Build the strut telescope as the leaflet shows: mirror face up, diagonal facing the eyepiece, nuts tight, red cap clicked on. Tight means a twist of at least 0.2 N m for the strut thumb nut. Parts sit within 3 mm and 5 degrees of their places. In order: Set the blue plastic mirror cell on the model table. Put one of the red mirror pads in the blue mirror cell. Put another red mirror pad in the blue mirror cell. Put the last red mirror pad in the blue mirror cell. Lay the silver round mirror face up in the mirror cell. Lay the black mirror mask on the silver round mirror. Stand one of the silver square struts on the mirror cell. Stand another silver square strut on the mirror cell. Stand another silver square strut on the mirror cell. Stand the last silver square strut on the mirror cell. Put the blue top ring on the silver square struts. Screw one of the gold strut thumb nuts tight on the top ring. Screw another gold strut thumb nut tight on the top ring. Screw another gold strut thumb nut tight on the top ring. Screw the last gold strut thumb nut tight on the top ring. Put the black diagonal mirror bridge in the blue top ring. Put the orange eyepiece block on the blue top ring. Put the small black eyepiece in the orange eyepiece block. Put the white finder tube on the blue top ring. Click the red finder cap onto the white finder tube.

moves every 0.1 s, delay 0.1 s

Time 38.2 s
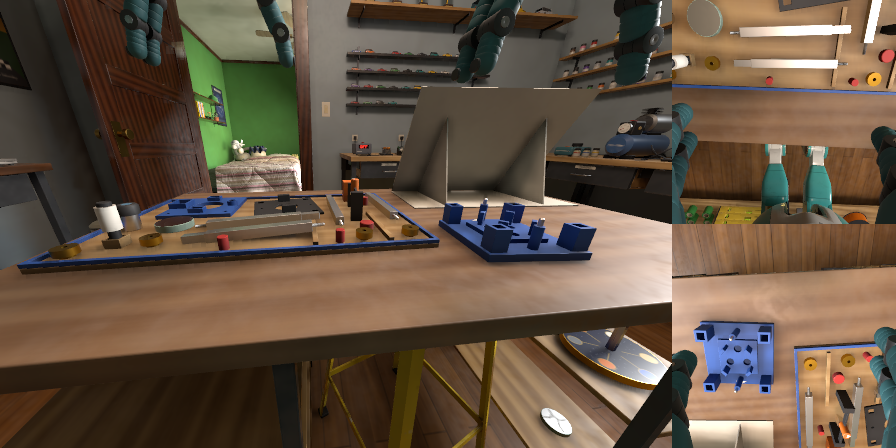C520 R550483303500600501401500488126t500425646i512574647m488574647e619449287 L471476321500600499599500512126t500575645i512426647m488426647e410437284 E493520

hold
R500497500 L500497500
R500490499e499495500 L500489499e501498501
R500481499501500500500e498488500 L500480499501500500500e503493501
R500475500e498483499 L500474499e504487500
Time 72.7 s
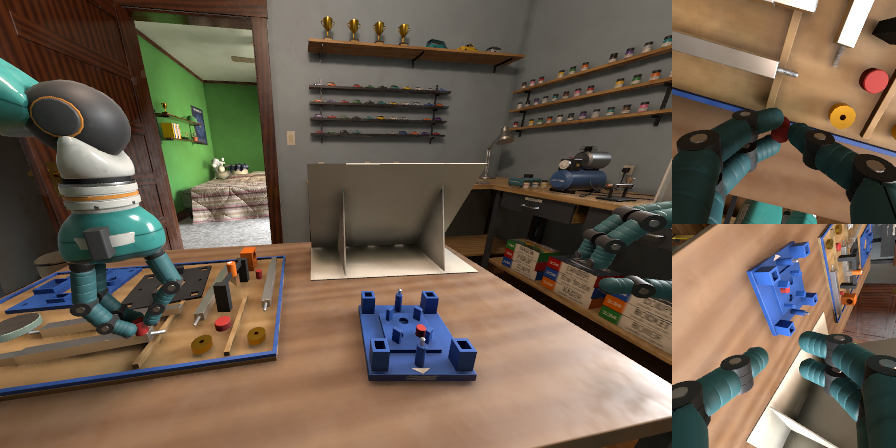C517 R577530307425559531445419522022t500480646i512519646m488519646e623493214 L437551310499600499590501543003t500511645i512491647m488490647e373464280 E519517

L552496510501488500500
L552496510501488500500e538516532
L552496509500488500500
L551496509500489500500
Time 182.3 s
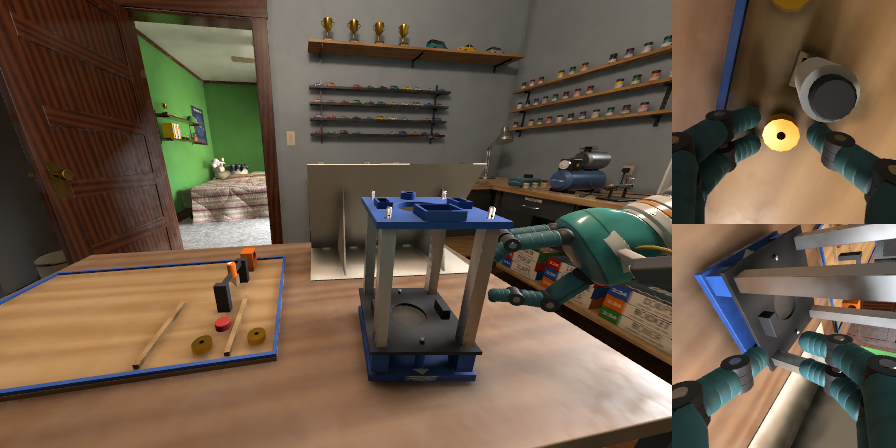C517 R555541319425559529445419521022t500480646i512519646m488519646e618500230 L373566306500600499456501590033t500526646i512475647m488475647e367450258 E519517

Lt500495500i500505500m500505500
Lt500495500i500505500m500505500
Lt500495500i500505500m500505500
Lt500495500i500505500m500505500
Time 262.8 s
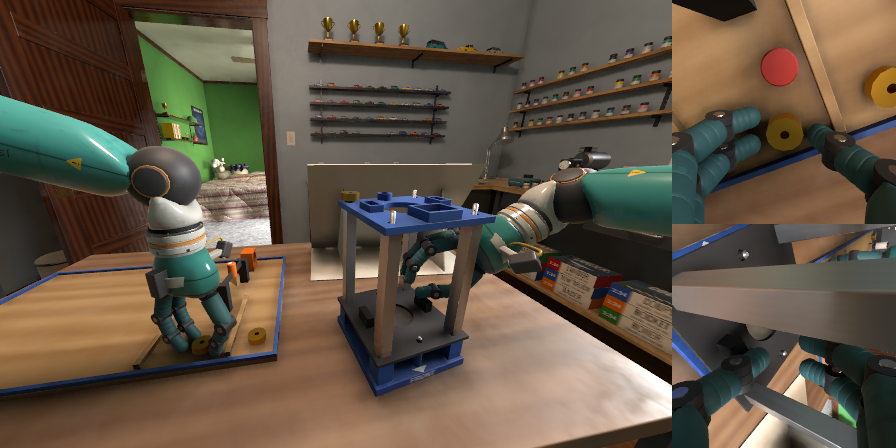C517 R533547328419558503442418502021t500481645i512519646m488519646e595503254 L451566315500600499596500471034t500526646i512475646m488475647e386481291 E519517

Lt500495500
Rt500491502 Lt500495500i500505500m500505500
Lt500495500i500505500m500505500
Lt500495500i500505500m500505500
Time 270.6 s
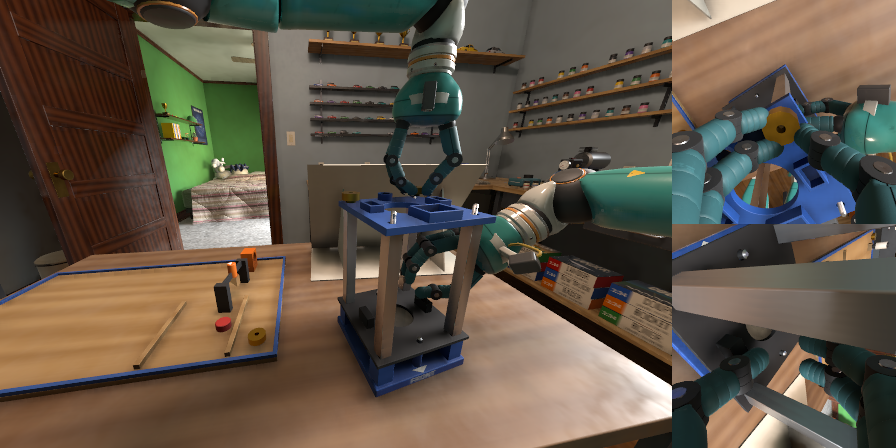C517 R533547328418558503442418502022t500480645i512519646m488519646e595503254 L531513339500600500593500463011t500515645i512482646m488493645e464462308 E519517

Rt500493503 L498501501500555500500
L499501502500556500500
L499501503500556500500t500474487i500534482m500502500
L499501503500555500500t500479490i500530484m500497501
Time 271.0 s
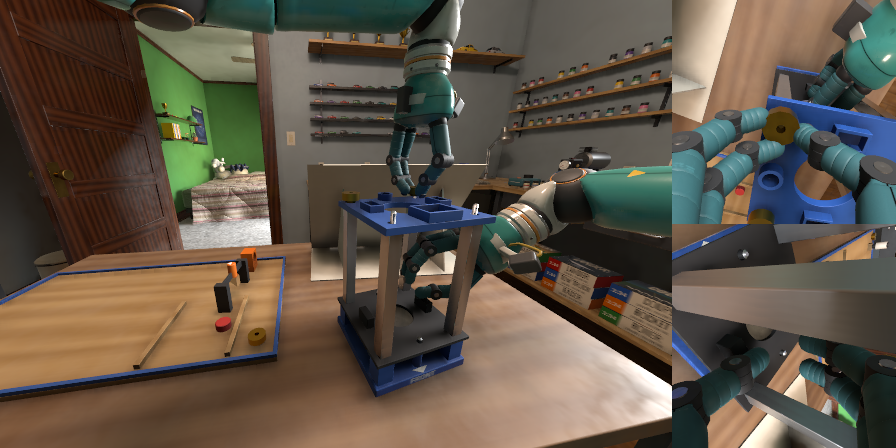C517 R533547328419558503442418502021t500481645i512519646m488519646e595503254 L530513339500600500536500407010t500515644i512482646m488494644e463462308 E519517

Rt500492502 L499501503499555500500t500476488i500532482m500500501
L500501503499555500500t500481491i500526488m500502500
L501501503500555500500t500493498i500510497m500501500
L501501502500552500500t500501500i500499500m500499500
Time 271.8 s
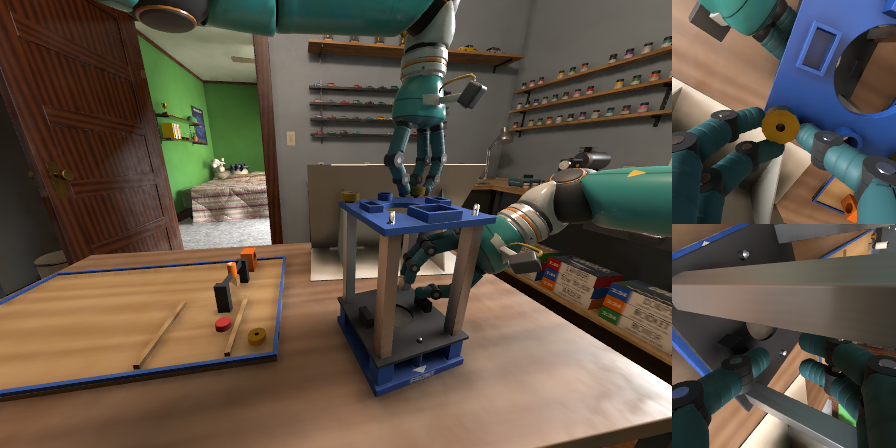C517 R533547328419558503442418502021t500481645i512519646m488519646e595503254 L530513341500600499418500442015t500518645i512478646m488493644e464463308 E519517

Lt500504501m500483502
L500500500i500500501m500485501
Li500503500m500495501
L501499500500487500500m500501500
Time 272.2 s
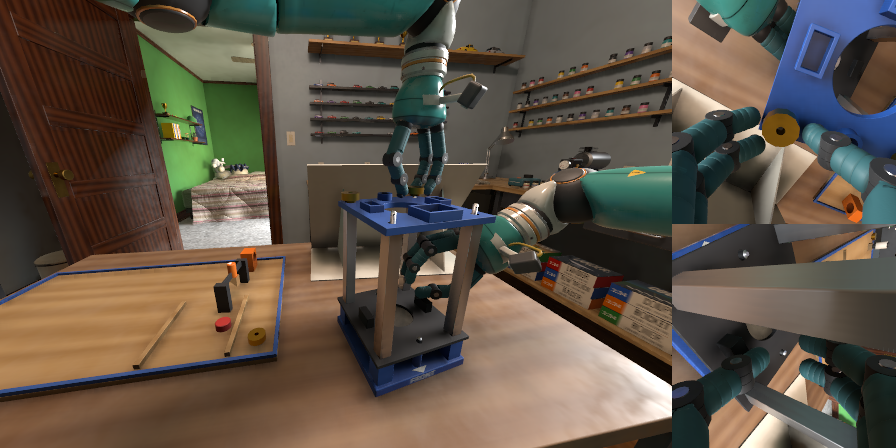C517 R533547328419558503442418502021t500481645i512519646m488519646e595503254 L530513341500600499418500443030t500523645i512475647m488477646e464463308 E519517

L502496497500463500500
L503495496500446500500m500502500
L502497498500441500500
L502500500499441500500t500501500
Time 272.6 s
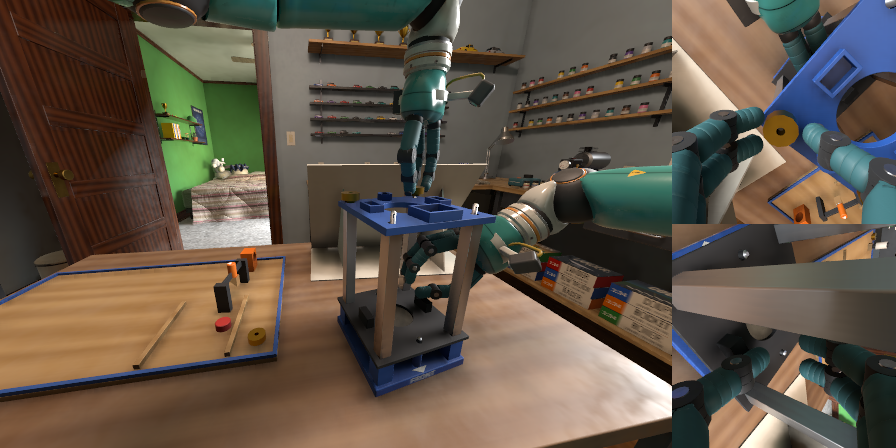C517 R533547328419558503442418502021t500481645i512519646m488519646e595503254 L531512340500600500453500412029t500523646i512478646m488477646e464462308 E519517

Rt500491501 L501501501499441500500
L501501501500440500500
L501500501500440500500
L501500501500441500500
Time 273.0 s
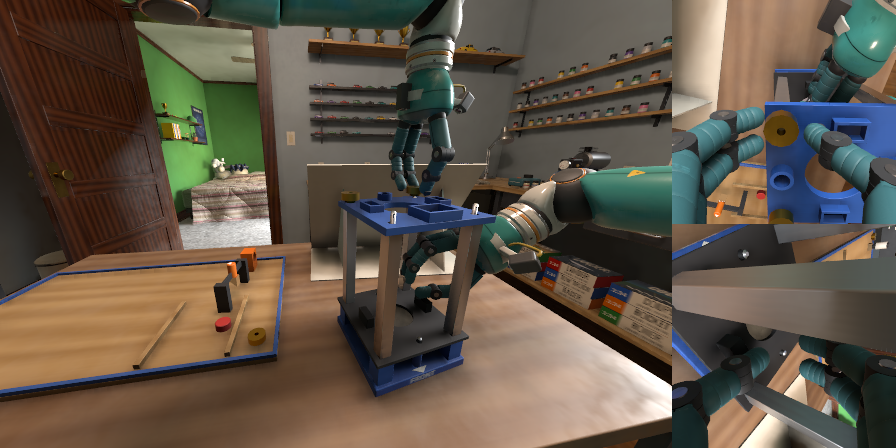C517 R533547328418558503442418502022t500480645i512519646m488519646e595503254 L532512340500600499539499408029t500524646i512478646m488477646e465461307 E519517

Rt500492502 L501501501500440500500
L501501501500440500500
L501500502500441500500
Rt500492503 L501500502500441500500
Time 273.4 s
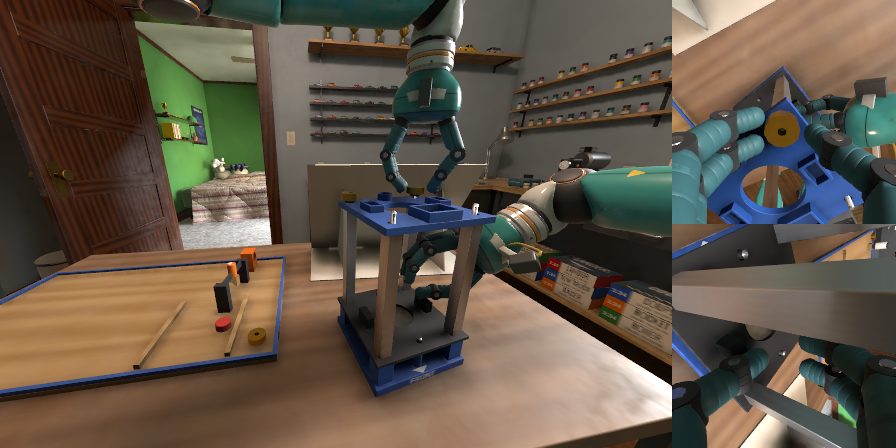C517 R533547328418558503442418502022t500480645i512519646m488519646e595503254 L532512340500600500596500473029t500524646i512478646m488477646e465461307 E519517

L500500501500440500500e501503501
L499500501500440500500
Rt500492502 L499501502500441500500
L499500502500440500500
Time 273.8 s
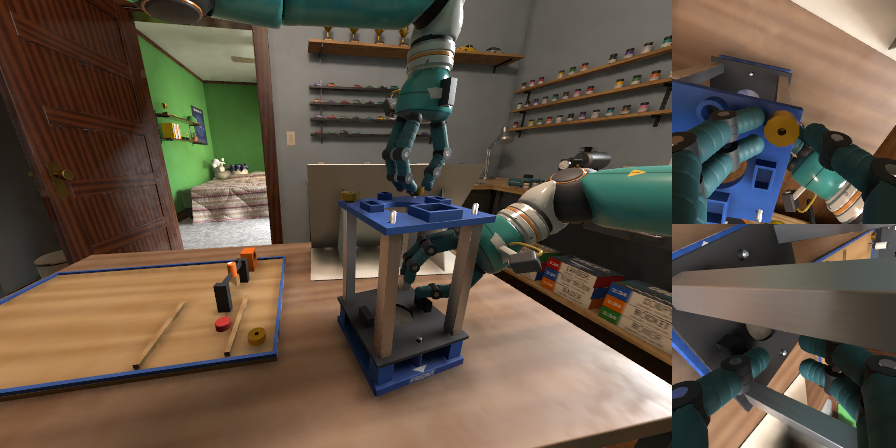C517 R533547328418558503442418502021t500481645i512519646m488519646e595503254 L532512340500600500582500558029t500524646i512478646m488477646e465461307 E519517

L499500501500440500500
L499500501500441500500
L499501501499441500500
L499501500499440500500
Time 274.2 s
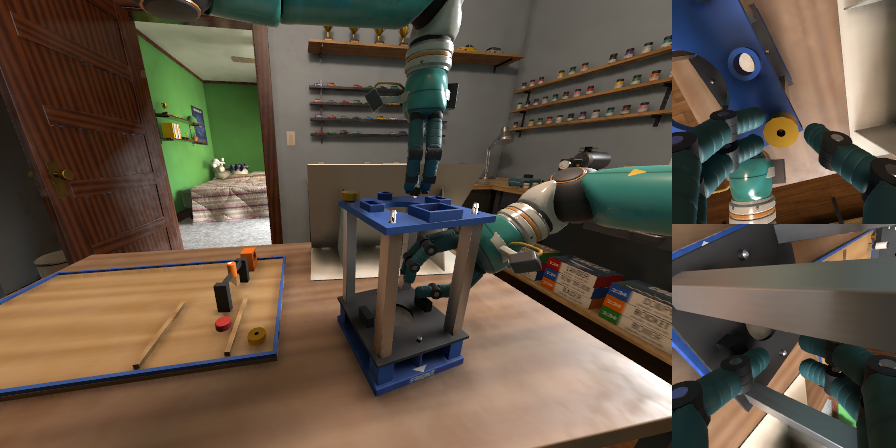C517 R533546328419558503442418502022t500480645i512519646m488519646e595503254 L531511341500600500507500600029t500524646i512478646m488477646e465461307 E519517

L499500500500440500500
L499501500500440500500
L500504499500440500500
L500505499500440500500
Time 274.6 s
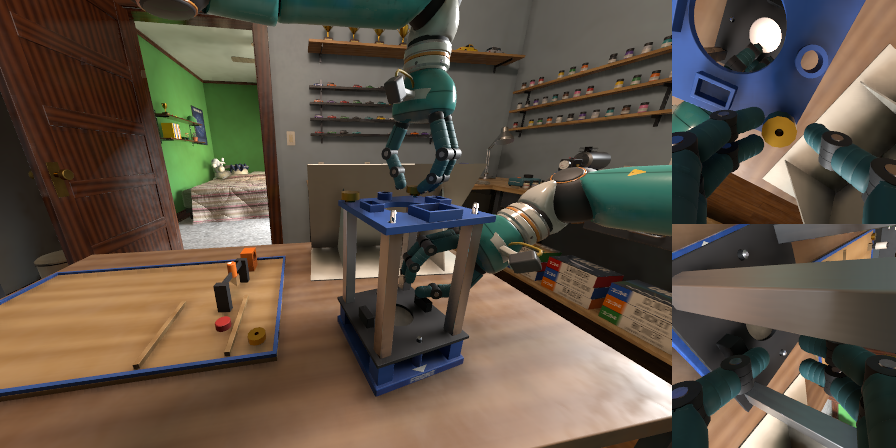C517 R533546328419558503442418502022t500480645i512519646m488519646e595503254 L531511341500600500426500568029t500524646i512478646m488477646e465460307 E519517

L500503499500441500500
L500501499499453500500t500495500i500505500m500504500
L500500500499478500500
L500500500500494500500t500495500m500504500
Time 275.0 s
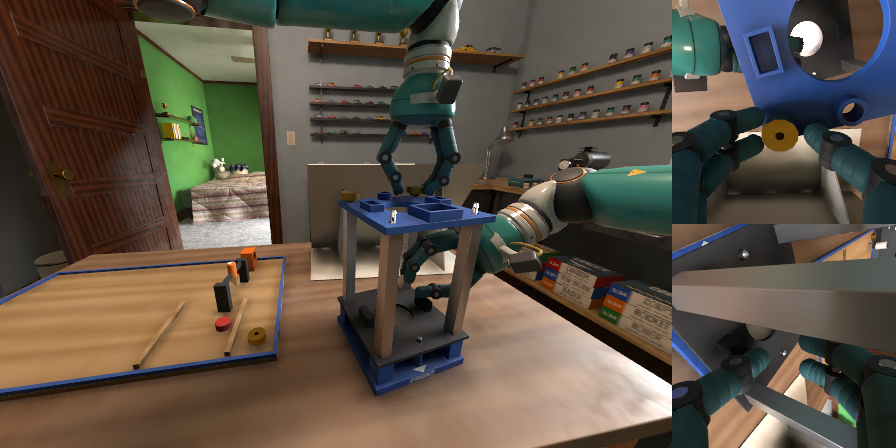C517 R533546328418558503442418502022t500480645i512519646m488519646e595503254 L531513340500600499400500492028t500523646i512479646m488478646e464461308 E519517

Lt500499500i500501500m500500501
Lt500489496i500508498m500507498
Lt500480491i500515494m500514494
L500501501500514500500t500484493i500513495m500512495
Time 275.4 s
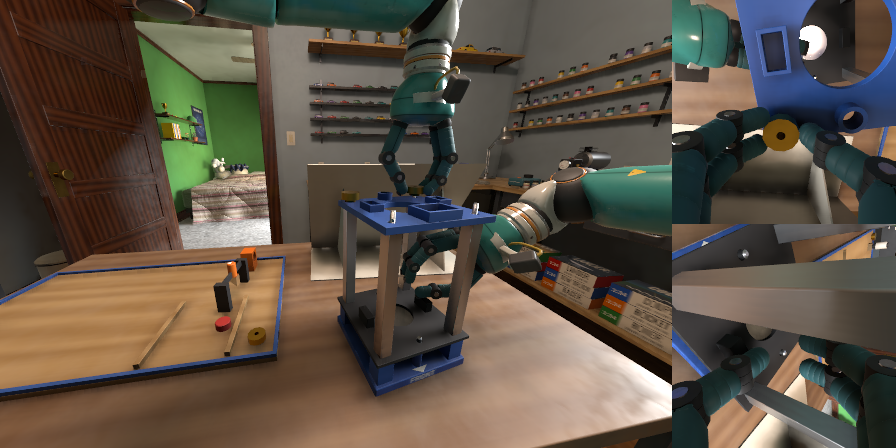C517 R533546328419558503442418502022t500480645i512519646m488519646e595503254 L531513340500600499401500487020t500519645i512482647m488481647e464461308 E519517

L500500502500537500500t500485494m500512496
L501500502500553500500i500511496
L501500501500559500500t500485494i500512496m500512496
L501500501500560500500t500483492i500513495m500514495
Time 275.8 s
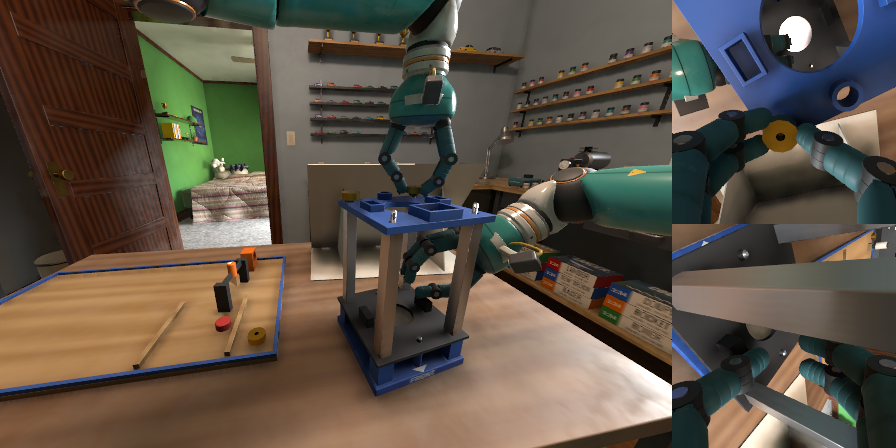C517 R533546328419558503442418502022t500480645i512519646m488519646e595503254 L531513340500600499406500533017t500517645i512484646m488482646e464461308 E519517

L501500501500560500500t500481492i500515495m500515495
L502500501500560500500t500482492i500514495
L502500501500560500500
L501500500500560500500m500514495
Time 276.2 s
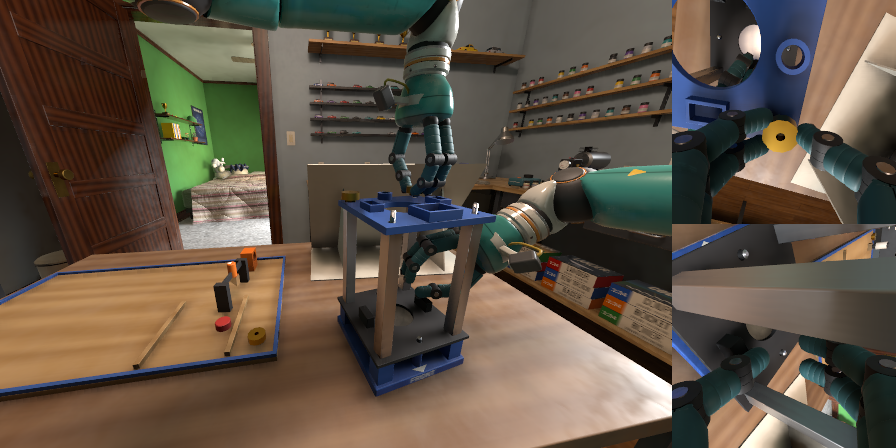C517 R533546328419558503442418502022t500480645i512519646m488519646e595503254 L531513341500600499467501594017t500517645i512484646m488482646e465461307 E519517

L501500500500560500500t500483493i500513495
L501500500500559500500m500513495
L502500500500559500500t500484493
L501500500500559500500i500512496
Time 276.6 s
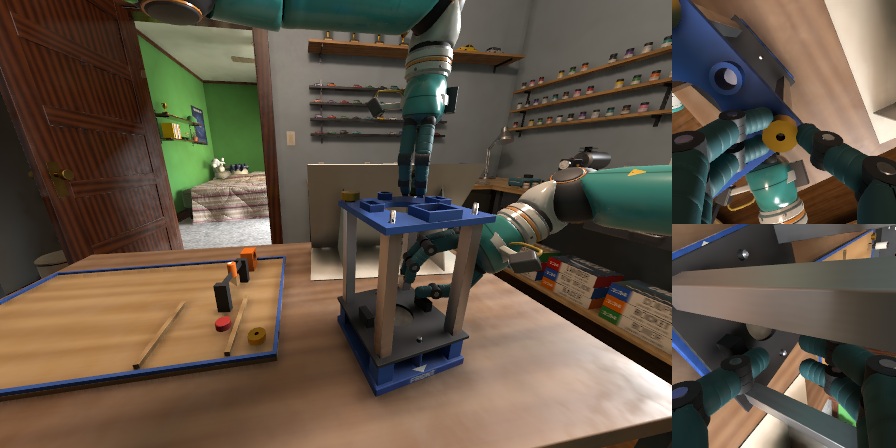C517 R533546328418558503442418502022t500480645i512519646m488519646e595503254 L532513341500600499553501585017t500517645i512484646m488482646e466462307 E519517

L501500499500560500500t500484494m500513496
L501500499500560499500
L500500499500559499500
L500500499500560500500
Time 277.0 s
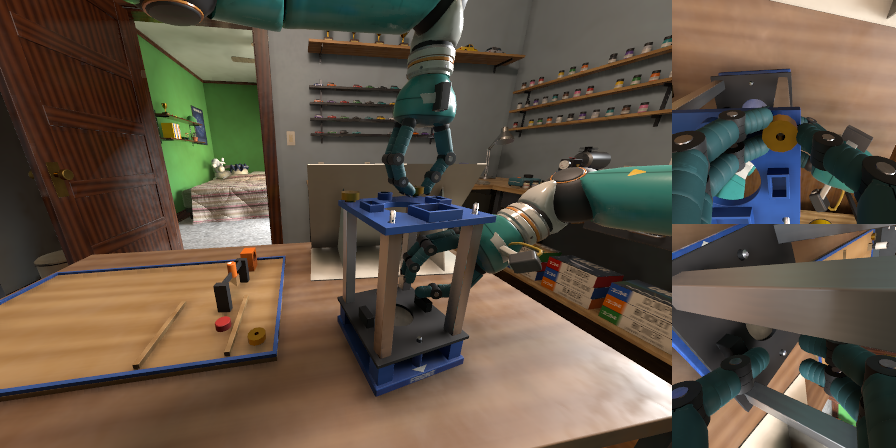C517 R533546328418558503442418502022t500480645i512519646m488519646e595503254 L532513340500600499599500513017t500517645i512484646m488482646e466462307 E519517

L500500499500560500500t500486494i500511496m500511496
L500500499500560500500t500488495i500510496
L499500500500560500500i500509497m500510497
Rt500492503 L499500500500559500500t500489496m500509497
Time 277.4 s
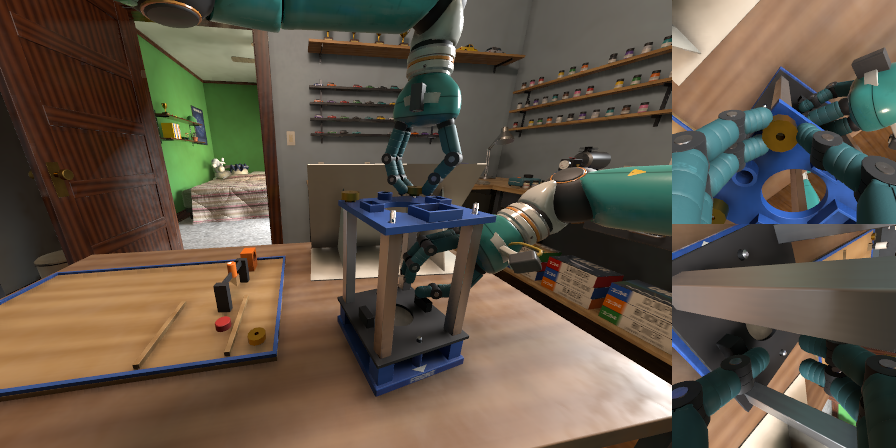C517 R533546328418558503442418502022t500480645i512519646m488519646e595503254 L532513340500600500572500430017t500517645i512483646m488482646e465462307 E519517

L499500500500559500500
L499500500500559500500
Rt500492502 L499500501500560500500t500489496
L499500501499560500500t500494498i500504499m500504499
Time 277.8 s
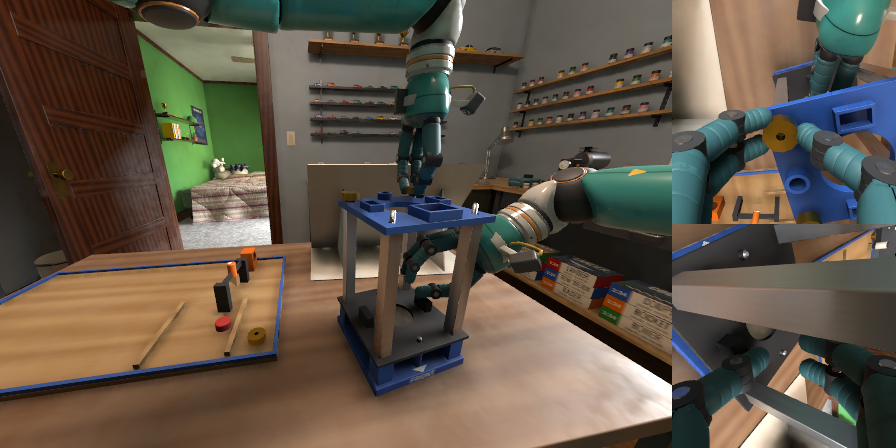C517 R533546328419558503442418502021t500481646i512519646m488519646e595503254 L531513339500600500492500400018t500517645i512483646m488482646e464462308 E519517

L499500501499560500500t500499500i500500501m500500501
L499500501500547500500t500501500i500499500m500498500
L500501501500523500500t500503500i500498500m500497500
Lt500504499i500497499m500496499
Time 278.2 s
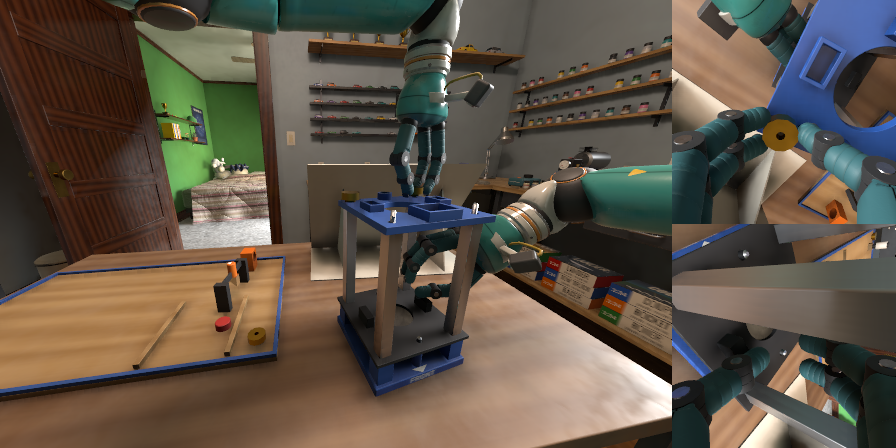C517 R533546328419558503442418502021t500481646i512519646m488519646e595503254 L531513340500600499421500438020t500519646i512482647m488481647e464462308 E519517

Rt500492501 Lm500497499
Lm500499500
Lt500501500i500498500
hold
L500498500500487500500
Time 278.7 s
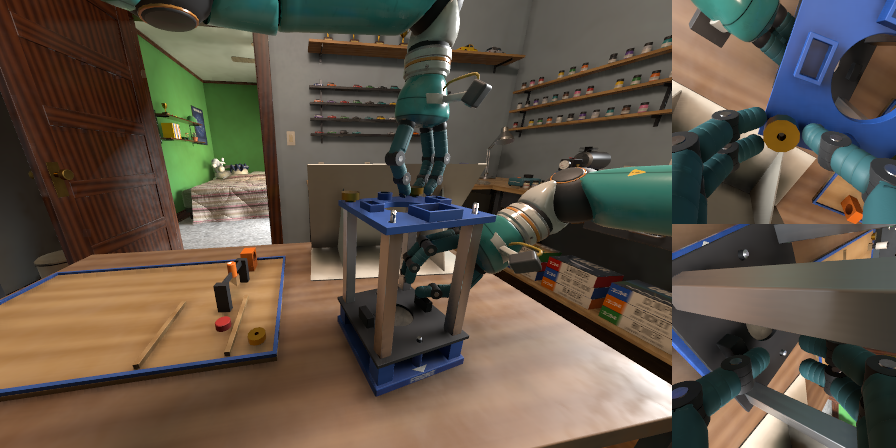C517 R533547328419558503442418502021t500481645i512519646m488519646e595503254 L531513340500600499418500442027t500523645i512479646m488478647e464462308 E519517

Rt500492502 L500496500500463500500
L500496500500446500500
L501499500500441500500
L501500500500441500500
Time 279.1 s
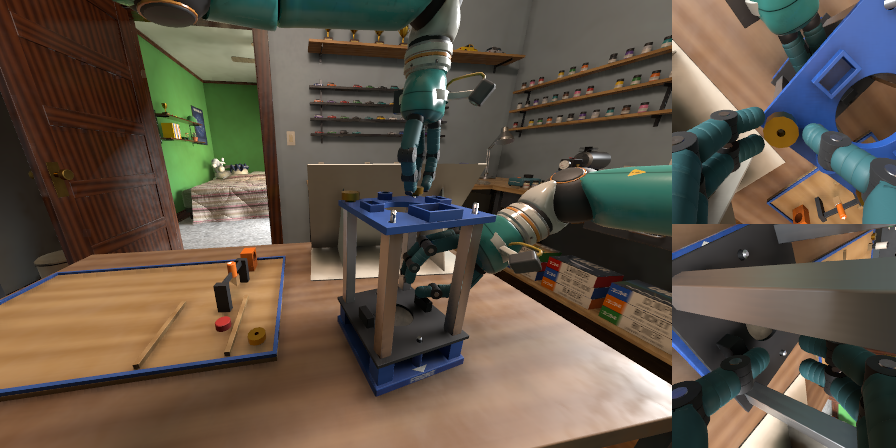C517 R533547328419558503442418502021t500480645i512519646m488519646e595503254 L531512340500600499453499411028t500523645i512478646m488478647e464462308 E519517

L502500500500440500500
L502500500500440500500
L501501501500441500500
L501500501500440500500
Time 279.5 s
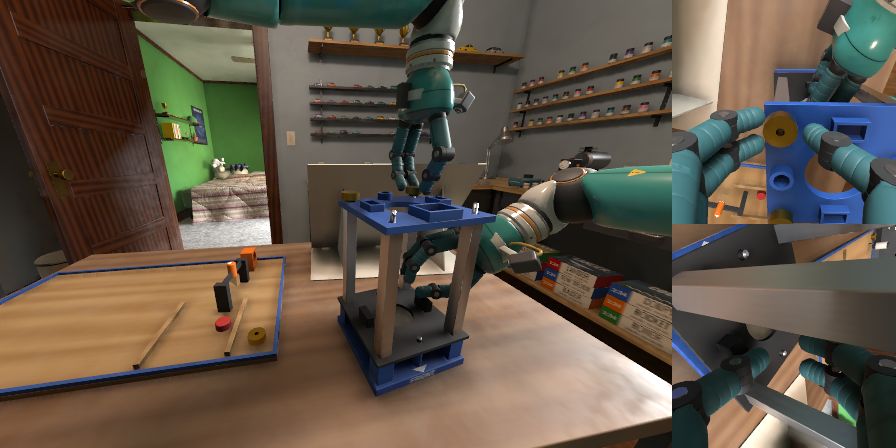C517 R533547328418558503442418502021t500481645i512519646m488519646e595503254 L532512339500600499539499408028t500523645i512478646m488478647e465461308 E519517

L501500501500441500500
Rt500491503 L501500501500440500500
L500501502500440500500
L500500502500440500500
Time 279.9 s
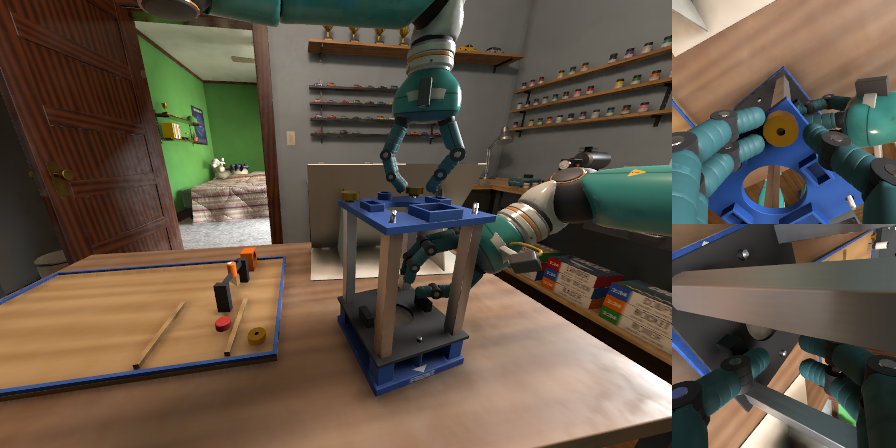C517 R533547328418558503442418502021t500480645i512519646m488519646e595503254 L532512340500600500596500472028t500523645i512478646m488478647e465461307 E519517

L500500502500440500500
L500500501500441500500
L500501501500440500500e501503500
L499500502500440500500
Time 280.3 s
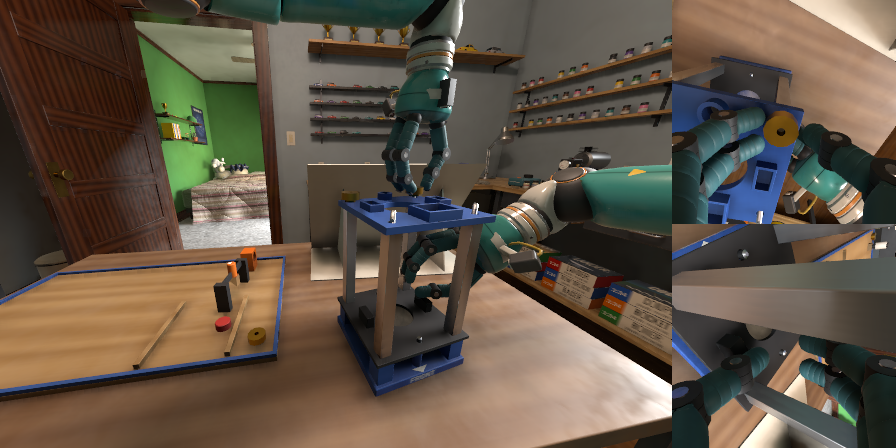C517 R533546328418558503442418502022t500480646i512519646m488519646e595503254 L532512340500600500582500557028t500523645i512478646m488478647e465460307 E519517

Rt500492502 L499500501500441500500
L499500501500440500500
L499501501500440500500
L499500500500440500500
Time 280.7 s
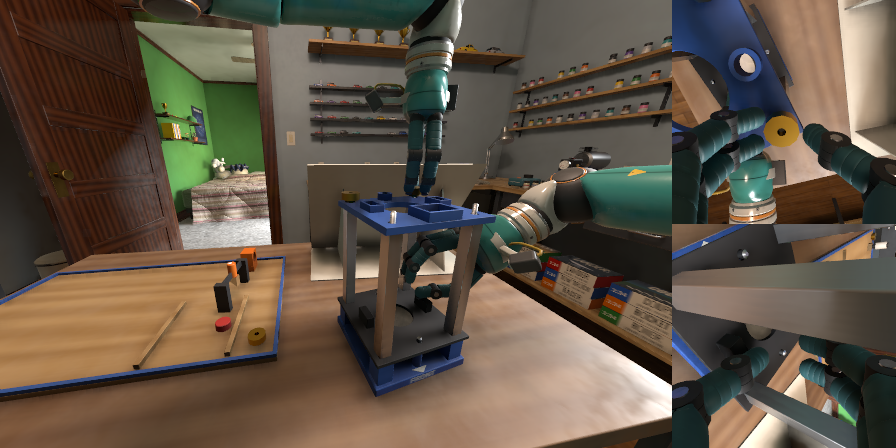C517 R533546328418558503442418502022t500480646i512519646m488519646e595503254 L531512341500600500506500600028t500523645i512478646m488478647e465461307 E519517

L499500500500441500500
Rt500492501 L499501500500440500500
L499504499499440500500
L500504499500441500500
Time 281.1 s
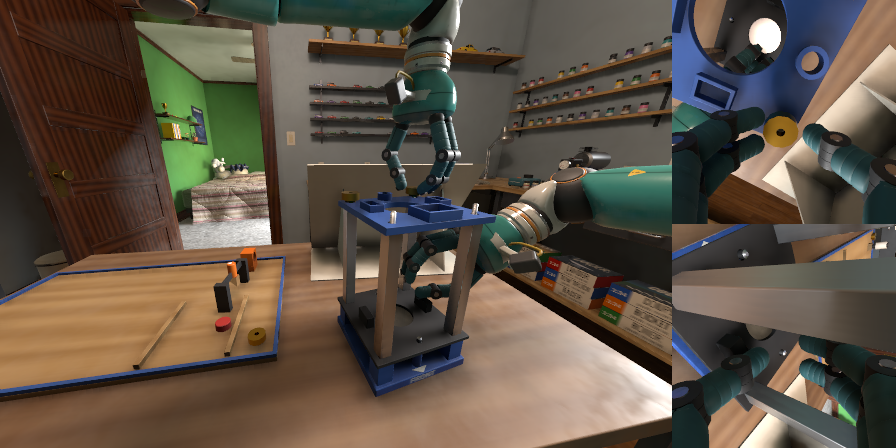C517 R533547328419558503442418502022t500480645i512519646m488519646e595503254 L531512341500600500426500567028t500523645i512478646m488478647e465460307 E519517

L500503499500441500500
L500501499500454500500t500496500i500505500m500505500
L500500500500477500500
Lt500496500m500505500
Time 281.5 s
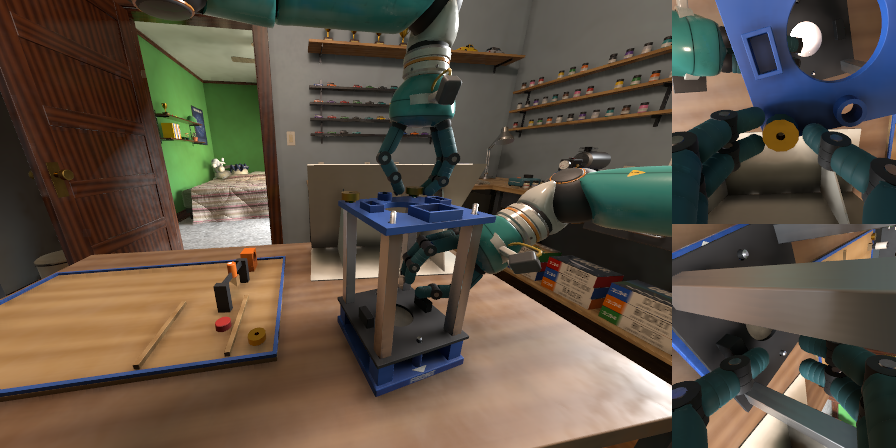C517 R533547328418558503442418502022t500480645i512519646m488519646e595503254 L531513340500600499400500493026t500522645i512479646m488479647e464460308 E519517

Li500501500m500503499
Lt500491497i500507498m500508497
Rt500492503 Lt500489495i500508497m500510496
L500501501500514500500t500491496i500506497m500507497
L500500501500537500500t500491496i500507497m500508497
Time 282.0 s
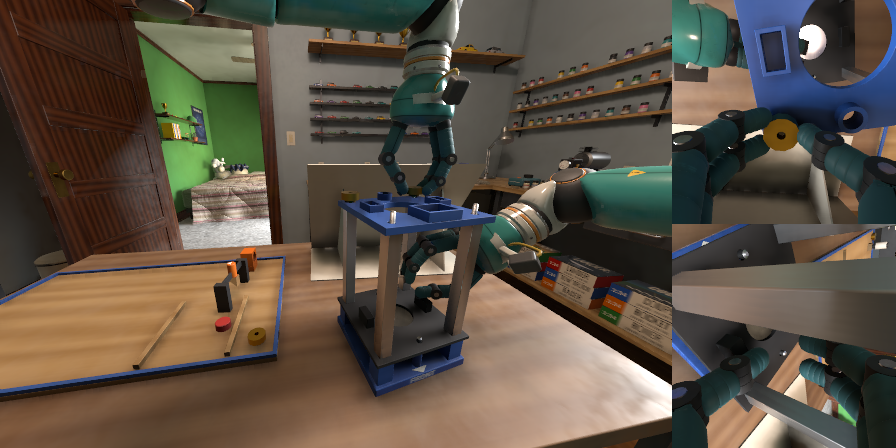C517 R533547328418558503442418502022t500480645i512519646m488519646e595503254 L531513340500600499401500487017t500517645i512483646m488483646e464460308 E519517

L500500501500553500500t500489496i500508497m500510497
L501500501500559500500t500487495i500510497m500511496
Rt500492502 L501500501500560500500t500484493i500512495m500513495
L501500501500560500500t500482492i500514495m500515494
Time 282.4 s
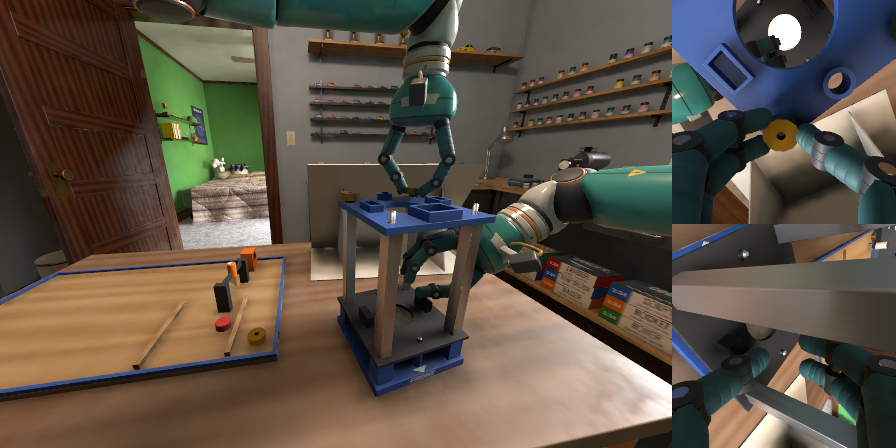C517 R533547328418558503442418502021t500480645i512519646m488519646e595503254 L531513340500600499415500553017t500517644i512484646m488483646e464461308 E519517

L501500501500560500500t500481491i500515494m500516494
L501500501500560500500
L501500501500560500500t500480491i500515494m500517494
L502500500500560500500
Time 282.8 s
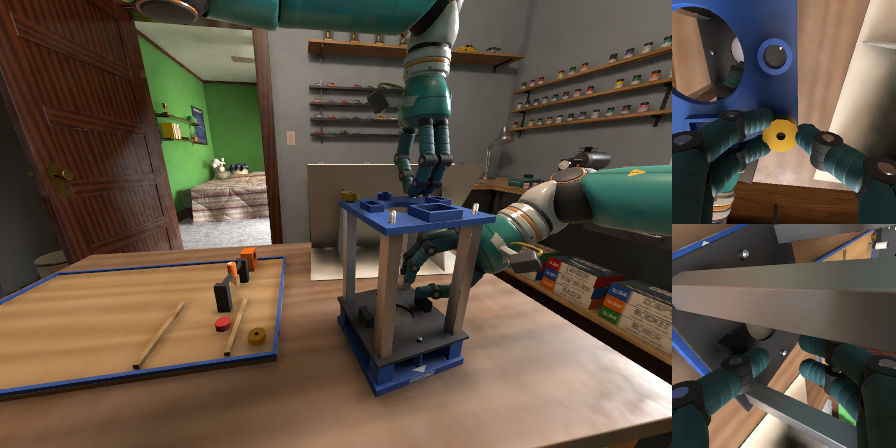C517 R533547328419558503442418502021t500480645i512519646m488519646e595503254 L531513341500600499488501599016t500516644i512484645m488484646e465461307 E519517

L502500500500559500500
L501500500500560500500t500482492i500515495m500516494
L501500499500560500500
L501500499501560500500t500483492i500514495m500515494
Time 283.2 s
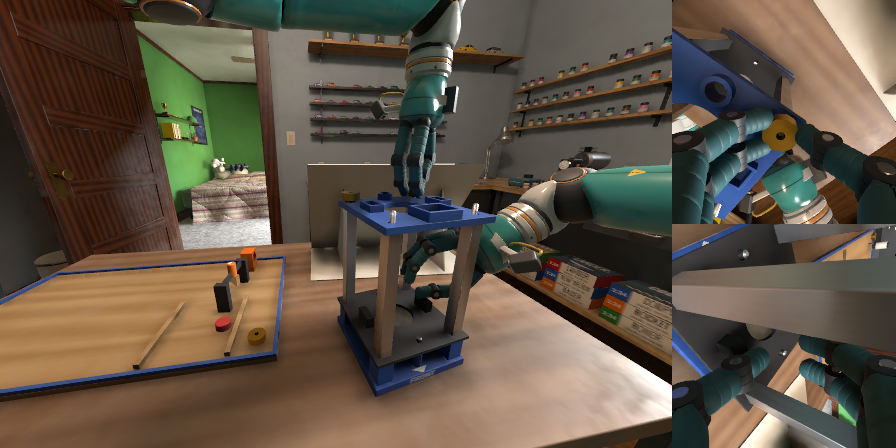C517 R533547328419558503442418502021t500480645i512519646m488519646e595503254 L532513341500600499570501571015t500516644i512484645m488484646e465462307 E519517

L501500499501559500500t500484493i500513495m500514495
L500500499500560500500
L500500499500560500500i500512495m500513495
L500500500500560500500t500485494
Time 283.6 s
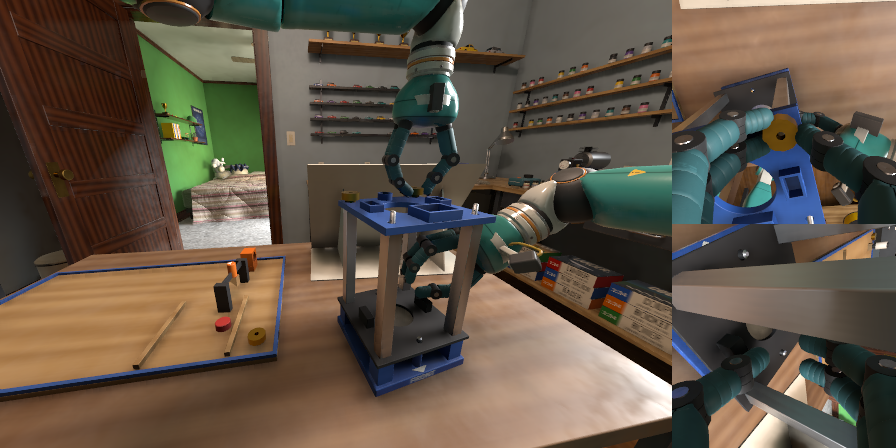C517 R533547328419558503442418502021t500480645i512519646m488519646e595503254 L532513340500600500600500490016t500516644i512484646m488484646e465462307 E519517

L499500500500560500500
L499500500500560500500i500512496
Rt500492501 L499500500500559500500t500485494i500511496m500512496
L499500500500560500500
